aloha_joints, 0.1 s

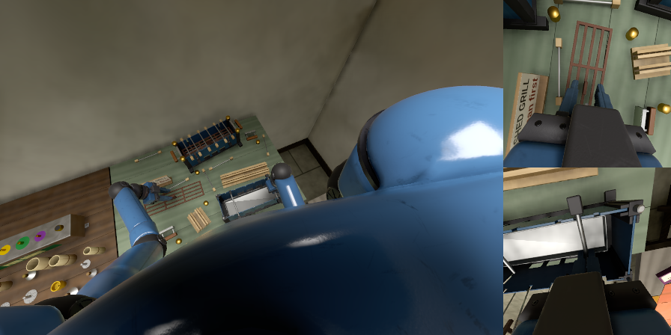R joints 8 -25 120 0 -95 -4, 277 -242 114, 0 0 -100, -5 -100 0, 6. L joints 20 17 65 26 -93 -113, 499 264 77, -2 -47 -88, -100 3 0, 33. Torso joints 826. Base. Camera 86 -26 930, 39 -18 -90, -42 -91 0
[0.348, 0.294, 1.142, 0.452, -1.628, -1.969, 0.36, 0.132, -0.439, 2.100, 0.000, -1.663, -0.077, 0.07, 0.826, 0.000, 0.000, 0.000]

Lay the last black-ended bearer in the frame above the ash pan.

[0.351, 0.312, 1.044, 0.456, -1.552, -2.010, 0.36, 0.132, -0.436, 2.018, 0.000, -1.583, -0.077, 0.00, 0.826, 0.000, 0.000, 0.000]
